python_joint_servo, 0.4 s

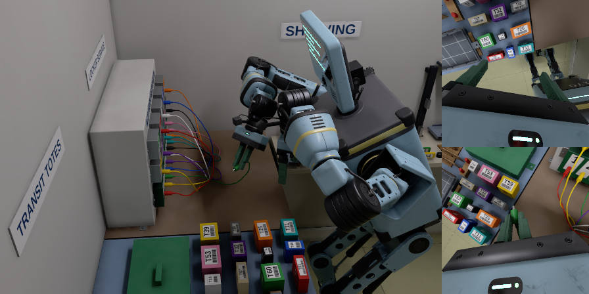R joints 138 24 -90 116 80 -67 56, 475 29 226, 42 39 -82, 67 -74 -1, 14. L joints 149 49 -76 117 126 -111 49, 356 214 334, 0 -1 -100, -48 -88 1, 110. Torso joints 379. Base. Camera 626 1227 1056, -6 -84 -53, -100 8 -1
right.servo_j([2.407, 0.422, -1.579, 2.027, 1.402, -1.165, 0.976])
right.gripper.move(0.014)
left.servo_j([2.596, 0.856, -1.326, 2.049, 2.208, -1.934, 0.862])
left.gripper.move(0.110)
torso.move(0.379)
base.move(0.000, 0.000, 0.000)

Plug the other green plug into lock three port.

right.servo_j([2.497, 0.406, -1.560, 1.841, 1.465, -1.318, 1.074])
right.gripper.move(0.000)
